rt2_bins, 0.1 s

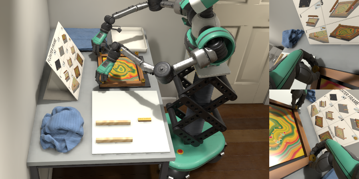R 614 -246 48, -1 0 -100, 73 69 -1, 19, tips 15 30 125, 24 62 126, 6 64 126, -10 40 65, -21 39 59. L 617 47 48, 0 0 -100, -77 -64 0, 20, tips 16 -28 124, 24 -61 126, 6 -63 125, -10 -40 66, -21 -39 59. Base. Camera 716 1655 1300, -14 -76 -63, -99 13 7

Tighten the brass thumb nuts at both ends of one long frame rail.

0 128 129 128 127 128 100 248 128 129 128 128 127 128 128 127 128 128 128 128 128 128 128 128 128 128 128 128 99 249 128 126 127 128 129 128 128 129 128 128 128 128 128 128 127 128 128 128
